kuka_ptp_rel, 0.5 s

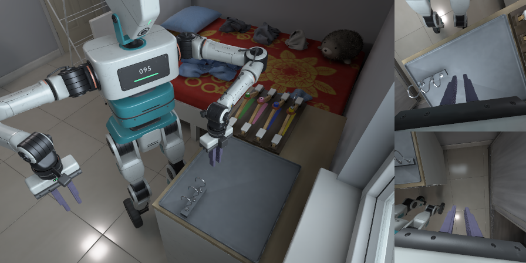R joints 116 77 -107 108 -82 96 -159, 398 -404 1029, 0 0 -100, 17 -99 0, 26. L joints 92 33 -101 103 90 -80 77, 441 122 916, 0 0 -100, -12 99 0, 20. Torso joints 395. Base. Camera 988 -308 1772, -60 38 -70, 55 84 -2

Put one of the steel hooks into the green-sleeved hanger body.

R: PTP_REL {A1 0.02, A2 -0.05, A3 0.02, A4 0.01, A5 0.02, A6 0.04, A7 0.05}
L: PTP_REL {A1 -1.68, A2 -14.52, A3 2.43, A4 -12.13, A5 0.74, A6 -1.64, A7 19.88}
